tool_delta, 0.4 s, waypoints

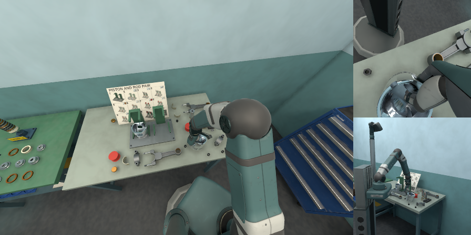R 143 759 336, 51 80 33, -67 60 -43, 0, tips 16 43 121, 18 52 123, 5 46 122. Base. Head 40 55. Camera 841, 0 82 57, 100 0 0

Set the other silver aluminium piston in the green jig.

R497452498500500499500t503523489i502482493m500493497 B500500500
